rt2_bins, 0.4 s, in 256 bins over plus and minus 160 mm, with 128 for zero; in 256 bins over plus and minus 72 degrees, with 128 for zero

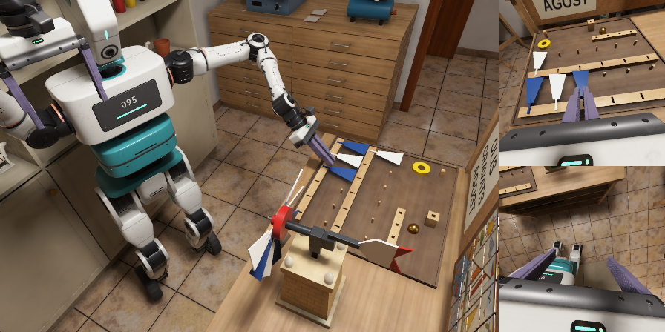R 331 -172 516, 0 0 -100, 0 -100 0, 128. L 549 479 66, 67 22 -71, 32 -95 0, 9. Base. Camera 1049 -259 888, -58 44 -69, 66 75 -8

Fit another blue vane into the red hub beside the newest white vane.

0 128 128 128 128 128 128 0 128 128 125 128 128 128 236 128 128 128
